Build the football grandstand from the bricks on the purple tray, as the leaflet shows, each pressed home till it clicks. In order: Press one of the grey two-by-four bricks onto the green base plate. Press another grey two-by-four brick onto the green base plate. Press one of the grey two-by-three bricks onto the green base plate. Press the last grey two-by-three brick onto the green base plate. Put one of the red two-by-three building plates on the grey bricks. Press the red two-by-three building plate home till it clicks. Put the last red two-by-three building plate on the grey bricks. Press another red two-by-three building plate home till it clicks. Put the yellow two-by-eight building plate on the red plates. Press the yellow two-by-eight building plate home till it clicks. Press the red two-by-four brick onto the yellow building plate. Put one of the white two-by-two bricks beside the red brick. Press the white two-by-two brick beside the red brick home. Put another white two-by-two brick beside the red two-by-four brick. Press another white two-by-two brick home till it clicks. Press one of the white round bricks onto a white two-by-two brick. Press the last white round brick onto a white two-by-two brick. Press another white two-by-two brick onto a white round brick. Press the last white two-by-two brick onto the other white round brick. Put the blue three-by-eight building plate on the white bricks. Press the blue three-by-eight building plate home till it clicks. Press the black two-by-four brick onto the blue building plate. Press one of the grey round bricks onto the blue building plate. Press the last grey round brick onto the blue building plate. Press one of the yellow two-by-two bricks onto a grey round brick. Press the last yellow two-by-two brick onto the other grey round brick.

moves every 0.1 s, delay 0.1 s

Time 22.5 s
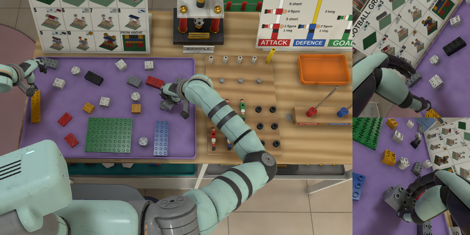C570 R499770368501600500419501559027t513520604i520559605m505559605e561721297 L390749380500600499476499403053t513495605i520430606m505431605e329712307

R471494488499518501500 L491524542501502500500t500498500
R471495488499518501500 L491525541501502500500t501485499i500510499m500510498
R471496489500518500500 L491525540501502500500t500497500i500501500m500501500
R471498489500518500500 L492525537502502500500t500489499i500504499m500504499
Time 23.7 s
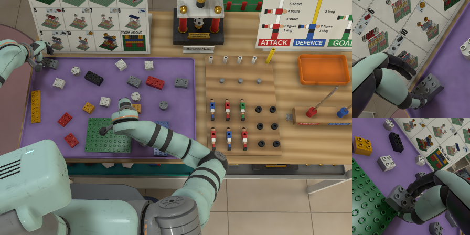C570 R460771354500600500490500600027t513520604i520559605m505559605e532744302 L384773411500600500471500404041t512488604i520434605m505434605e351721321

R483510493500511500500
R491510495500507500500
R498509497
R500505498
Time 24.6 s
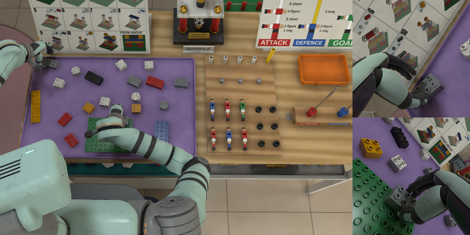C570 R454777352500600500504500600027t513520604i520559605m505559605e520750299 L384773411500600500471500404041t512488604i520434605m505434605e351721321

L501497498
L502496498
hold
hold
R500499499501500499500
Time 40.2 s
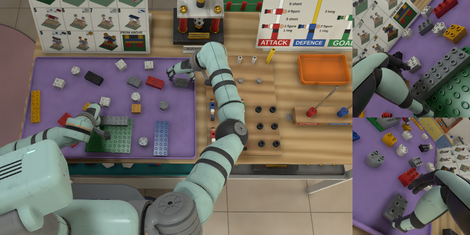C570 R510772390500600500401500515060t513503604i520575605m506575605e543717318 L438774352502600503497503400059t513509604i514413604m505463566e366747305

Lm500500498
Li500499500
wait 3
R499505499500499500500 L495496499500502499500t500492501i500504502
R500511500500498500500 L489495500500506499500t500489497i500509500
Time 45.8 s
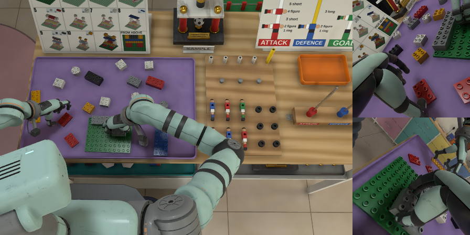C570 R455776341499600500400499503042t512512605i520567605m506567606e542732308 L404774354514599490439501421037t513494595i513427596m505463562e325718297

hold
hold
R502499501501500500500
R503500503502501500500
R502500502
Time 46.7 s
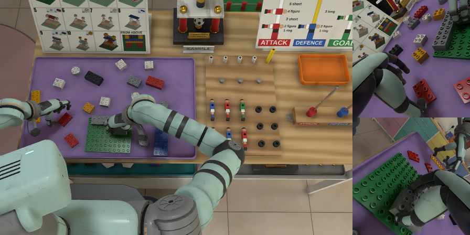C570 R456777343499600502400499504042t512512605i520567605m506567606e543732307 L404774354514599490439501421037t513494595i513427596m505463562e325718297

R501502499
hold
hold
R501503499t502523495i499488498m500489497
R501504499t504534489i498482496m499483494
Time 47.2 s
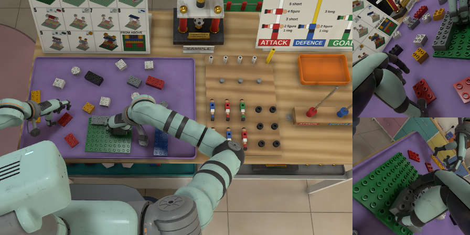C570 R456778343499600502400499504042t513512604i520567605m506567606e542732307 L404774354514599490439501421037t513494595i513427596m505463562e326718297

R501505499t504538487i498480496m499481494
R501506499t504539486i498479496m499480494
R501507499
R501508499
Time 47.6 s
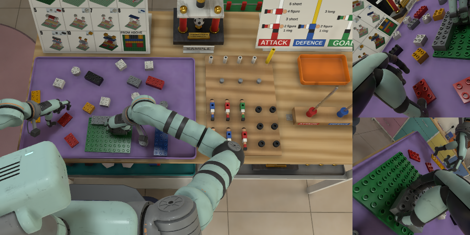C570 R456778343499600502400499504041t513513604i520566605m505567605e542733307 L404774354514599490439501421037t513494595i513427596m505463562e326718297

hold
R501506499
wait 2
R501502499
R501499499t503531491i499484497m499485496
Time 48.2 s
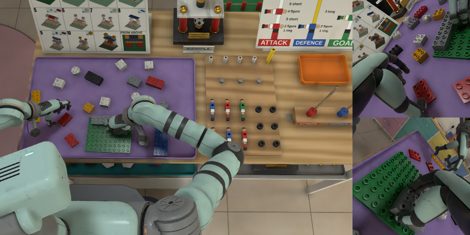C570 R456779343499600502400499504041t513513604i520567605m505567605e542733307 L404774354514599490439501421037t513494595i513427596m505463562e326718297

R501498499t501511499i500494500m500494499
R501498499t500499500i500501500m500500499
Rt500499500m500501500
R500498499t500499500i500502500m500501500
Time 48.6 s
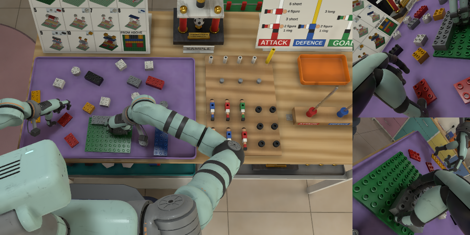C570 R456778343499600502400499504045t513511605i520568605m505568605e542732307 L404774354514599490439501421037t513494595i513427596m505463562e325718297

Rt500498500i500502500m500502500
R500497499t500494500i500505500m500505500
R500496499t500492499i500506500m500507500
R501494499t500495500i500503500m500504500
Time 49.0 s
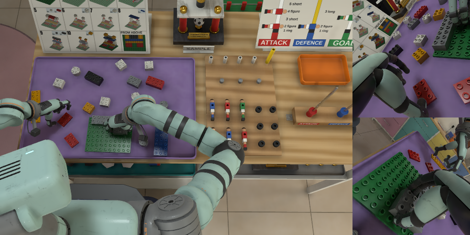C570 R456778343499600502400499504052t513507605i520572605m505572605e542732307 L404774354514599490439501421037t513494595i513427596m505463562e325718297

R501490499t500499500m500501500
R500486499i500499500m500498500
R500490499t500502500
Rm500499500
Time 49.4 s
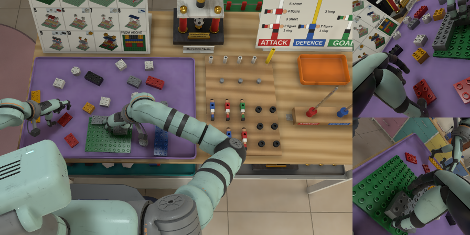C570 R456774343499600502400499504057t513504604i520574605m505574605e543730308 L404774354514599490439501421037t513494595i513427596m505463562e325718297

hold
hold
R501494503t500498500i500502500m500503500
R503490510500502500500
R506491524500507500500m500502500
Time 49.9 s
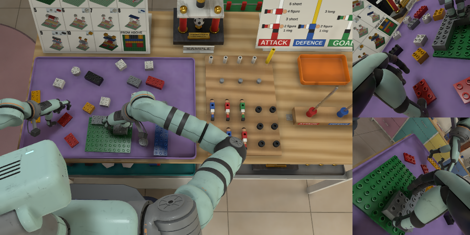C570 R456773344499600502400499504056t513505604i520574605m505574605e543729309 L404774354514599490439501421037t513494595i513427596m505463562e325718297

R508493537500510500500
R510495545500511500500
R511498549500513500500
R511500550500513500500
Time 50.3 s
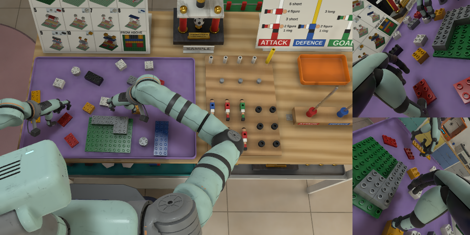C570 R460770362499600501402499520059t513503604i520575605m505576605e541726313 L404774354514599490439501421037t513494595i513427596m505463562e325718297

R510501548500513500500
R510502546500513500500
R510502542500511500500
R507502530501508499500
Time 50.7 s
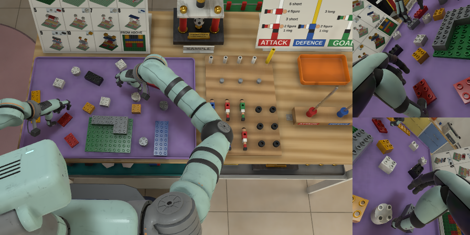C570 R464771384499600500408499538059t513503604i520575605m505576605e534724319 L404774354514599490439501421037t513494595i513427596m505463562e325718297

R504501518501505499500
R503499508501503500500
hold
hold
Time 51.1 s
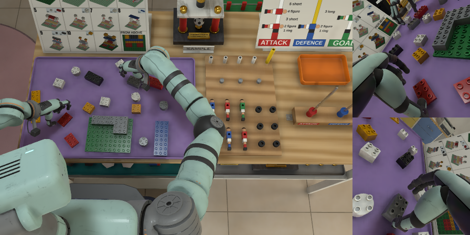C570 R466772391500600500410500544059t513503604i520575605m505576605e528722322 L404774354514599490439501421037t513494595i513427596m505463562e325718297

hold
R500502499
R500506499
R501510500
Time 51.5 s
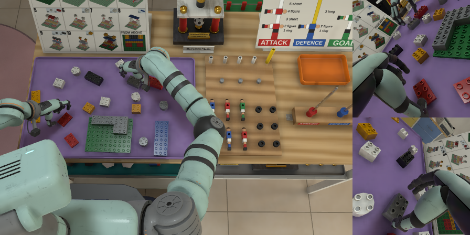C570 R466773391500600500411500545059t513503604i520575605m505576605e528723322 L404774354514599490439501421037t513494595i513427596m505463562e325718297

R502513500500500499500
R501511499
R500507498t500503500i500498500m500497500
R501504499t500505500i500496500m500495500
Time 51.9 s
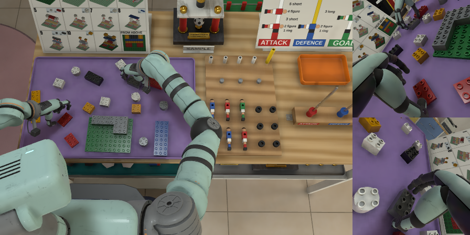C570 R466779391500600500410500545059t513503604i520575605m505576605e526725322 L404774354514599490439501421037t513494595i513427596m505463562e325718297

R501501499t500505500i500496500m500495500
Rt500505500i500496500m500495500
R500499499t500505500i500495500m500495500
Rt500505500i500495500m500495500
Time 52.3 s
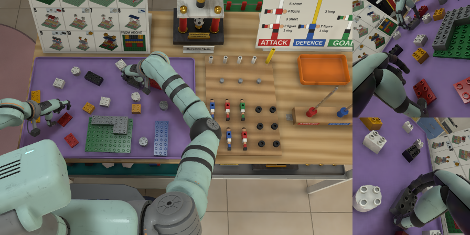C570 R466780391501600500410500545049t513509604i520571605m505570605e526725321 L404774354514599490439501421037t513494595i513427596m505463562e325718297

Rt500504500i500495500m500495500
Rt500501500i500499500m500499500
Rt500508499i500497499m500497499
Rt501515498i499494499m500494498
Rt501519497i499492499m500492498
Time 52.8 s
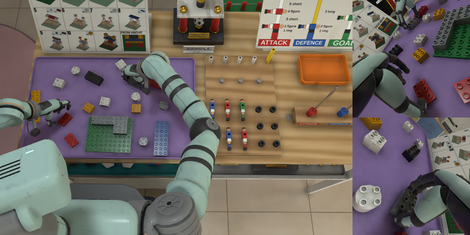C570 R466780391501600500410500545044t513511604i520567605m505567605e526725322 L404774354514599490439501421037t513494595i513427596m505463562e325718297

R501497498
R500492498t501519497i500490499m500490498
R499485496500499500500t501518497
R493480486500496500500
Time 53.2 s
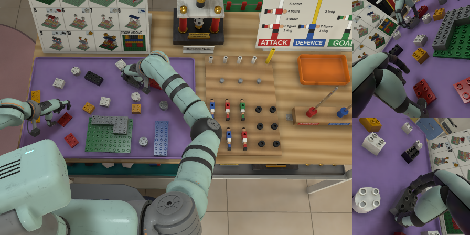C570 R466778391501600500410500544043t513512604i520567605m506567605e526725322 L404774354514599490439501421037t513494595i513427596m505463562e325718297

R484478473500494501500
R478481462500491500500
R474485456500489500500
R473490454500489501500
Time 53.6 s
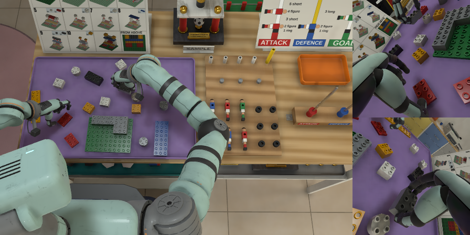C570 R459770381501600501407500536042t513512604i521566605m506567605e531723320 L404774354514599490439501421037t513494595i513427596m505463562e325718297

R472494453499488501500
R471496453499488500500
R471499453499488500500
R473503455500489501500
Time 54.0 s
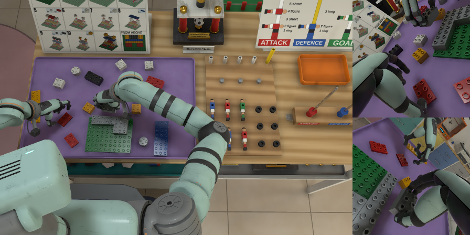C570 R447768361500600501402500520042t513512604i521566605m506567605e532725319 L404774354514599490439501421037t513494595i513427596m505463562e325718297

R476506459500490501500
R484512471499493500500
R492516485499496500500
R497515493
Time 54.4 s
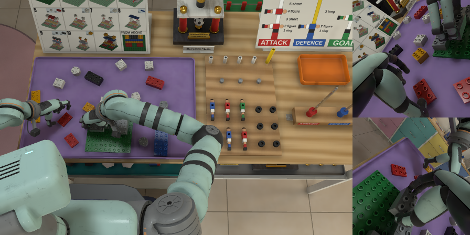C570 R436772343500600501400500505042t513512604i521566605m506567605e528730318 L404774354514599490439501421037t513494595i513427596m505463562e325718297

R500511498
R501505499t502519497m499491498
hold
hold
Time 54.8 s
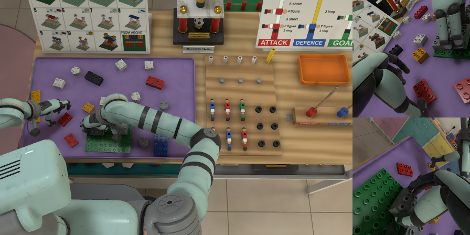C570 R436777343500600501400500504042t513512604i521566605m506567605e526733316 L404774354514599490439501421037t513494595i513427596m505463562e325718297

hold
R501499501
R501500503500500499500
R500499503
R500499502
